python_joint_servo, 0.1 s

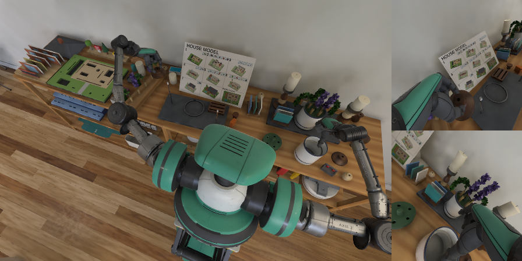R joints 111 91 -84 120 85 -68 21, 488 -348 973, 1 0 -100, 98 17 1, 72, tips 15 -12 123, 15 106 124, 6 43 75, -10 40 66, -21 39 60. L joints 111 71 -70 52 113 -93 -25, 536 509 1061, -11 -34 -93, -94 34 -1, 17, tips 15 -24 124, 16 -67 126, 6 -45 62, -10 -42 56, -22 -41 51. Torso joints 173. Base. Camera -134 7 1815, 45 20 -87, 37 -93 -2
right.servo_j([1.939, 1.588, -1.460, 2.093, 1.476, -1.185, 0.364])
right.gripper.move(0.072)
right.move_thumb(0.015, -0.012, 0.123)
right.move_index(0.015, 0.106, 0.124)
right.move_middle(0.006, 0.043, 0.075)
right.move_ring(-0.010, 0.040, 0.066)
right.move_little(-0.021, 0.039, 0.060)
left.servo_j([1.943, 1.234, -1.227, 0.913, 1.964, -1.617, -0.433])
left.gripper.move(0.017)
left.move_thumb(0.015, -0.024, 0.124)
left.move_index(0.016, -0.067, 0.126)
left.move_middle(0.006, -0.045, 0.062)
left.move_ring(-0.010, -0.042, 0.056)
left.move_little(-0.022, -0.041, 0.051)
torso.move(0.173)
base.move(0.000, 0.000, 0.000)

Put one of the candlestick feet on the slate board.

right.servo_j([1.939, 1.589, -1.460, 2.094, 1.476, -1.185, 0.363])
right.gripper.move(0.071)
right.move_index(0.016, 0.106, 0.124)
left.servo_j([1.928, 1.265, -1.223, 0.985, 1.975, -1.597, -0.397])
left.gripper.move(0.002)
left.move_thumb(0.018, -0.041, 0.119)
left.move_index(0.018, -0.050, 0.120)
left.move_middle(0.007, -0.045, 0.063)
left.move_ring(-0.011, -0.042, 0.056)
left.move_little(-0.021, -0.041, 0.051)
